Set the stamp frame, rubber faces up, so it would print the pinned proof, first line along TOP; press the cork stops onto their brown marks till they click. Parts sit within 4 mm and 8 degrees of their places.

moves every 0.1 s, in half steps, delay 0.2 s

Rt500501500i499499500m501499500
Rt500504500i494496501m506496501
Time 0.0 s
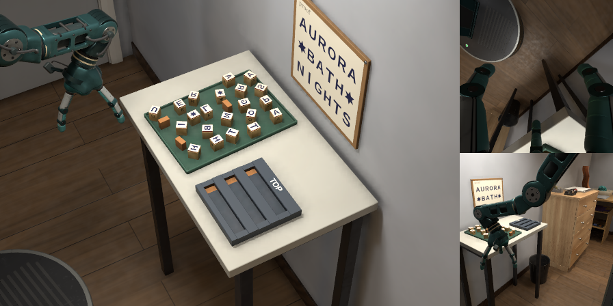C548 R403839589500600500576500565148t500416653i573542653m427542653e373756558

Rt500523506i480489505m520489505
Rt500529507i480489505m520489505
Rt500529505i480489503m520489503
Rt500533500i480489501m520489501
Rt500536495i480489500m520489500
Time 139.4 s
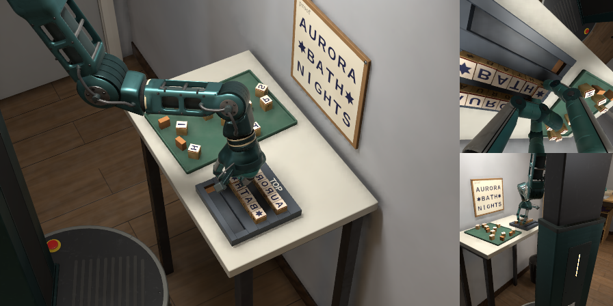C548 R495828521488596525454473584032t500530606i520511658m482510657e429762532

R500502500
hold
R500502500
hold
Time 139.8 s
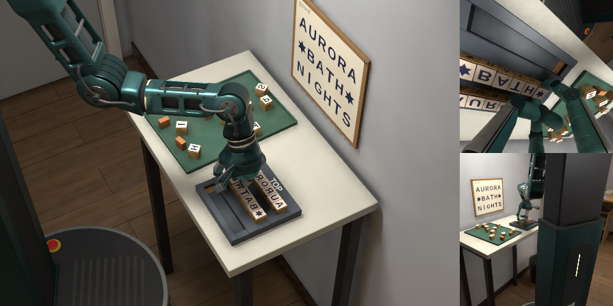C548 R495828520488596525454473584032t500530606i520511658m482510657e429762532

hold
Ri505503499m497502500
Ri508505499m495503500
Rm494503499
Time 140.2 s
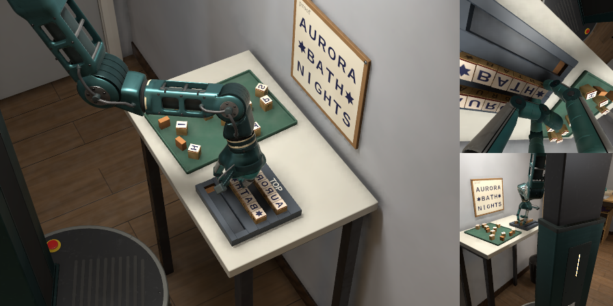C548 R495829520488596525454473584032t500530606i520511658m482510657e429762532

Ri508505498
Ri503502498m498501498
Ri499499497m500500497
Ri495497497m500500497
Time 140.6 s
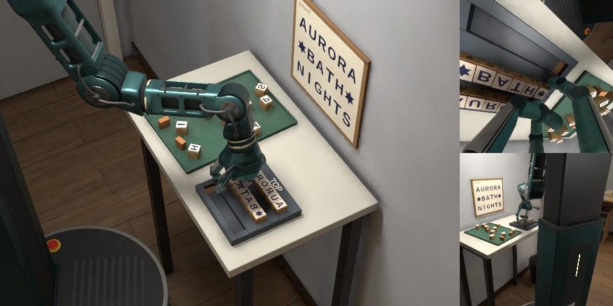C548 R495829520488596525454473584042t500529607i528516656m477513656e429762532

hold
hold
hold
hold
R500492500
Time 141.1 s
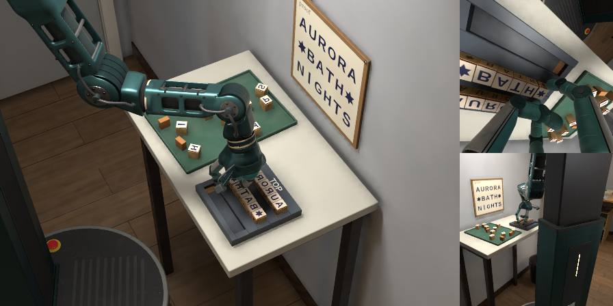C548 R495829520488596525454473584039t500530606i524514653m477513653e429762532

R500482500
R499476508502504500500
R498476521502510500500
R494486548502522502500
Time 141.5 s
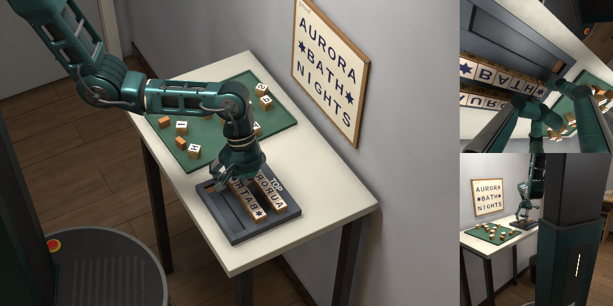C548 R495826520489596525454473585039t500530606i524514653m477513653e428762532

R491496577505534503500
R487500600507546505500
R484500615509552505500
R482500619511554502500
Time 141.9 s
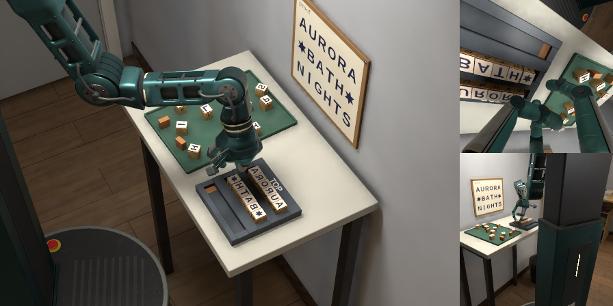C548 R494824533493595529472470591039t500529607i524514653m477513653e427763537

R484502619511554502500
R486504608509550503500
R488508593508542501500
R493510562506528501500
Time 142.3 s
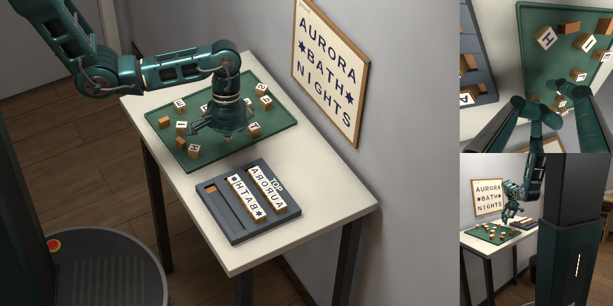C548 R491824556503594535505465593039t500530606i524514653m477513653e424764542

R496512533504514501500
R498506513504506499500
R500502502502502500500
R500500500
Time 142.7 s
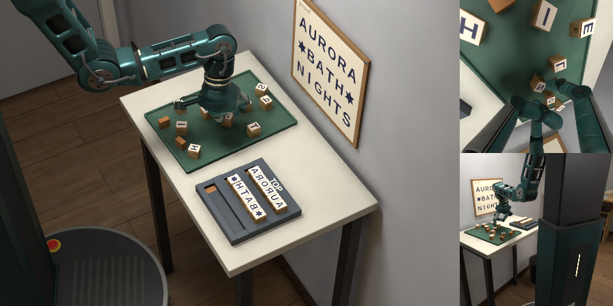C548 R489826570511592537526462589039t500529607i524514653m477513653e424764545

hold
hold
hold
R500510502
R500518502
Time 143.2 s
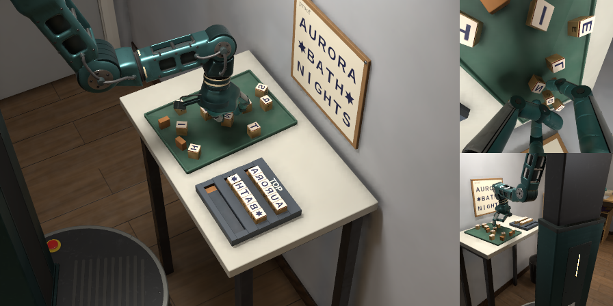C548 R489826570511592537527461588039t500530606i524514653m477513653e424764545

R500520502
R500518502
R500514500
R500508500
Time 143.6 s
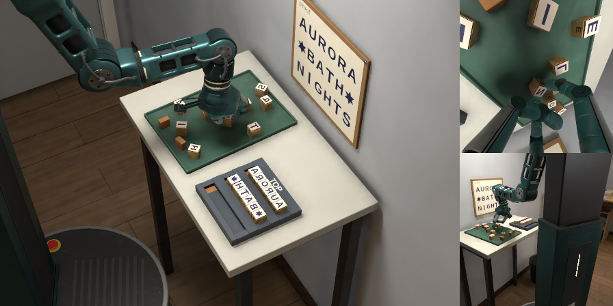C548 R489829571511592537527461588039t500530606i524514653m477513653e424764546

R500504500
hold
hold
hold
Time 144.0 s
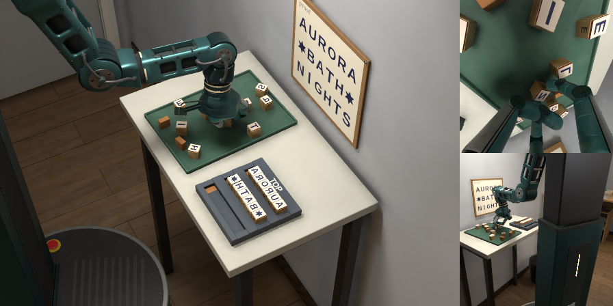C548 R489831571511592537527461588039t500529607i524514653m477513653e424763546

Ri492495500m509495500
Ri492495501
Ri492495501m509495500
Ri492495501m510494499
Ri491495500m511494498
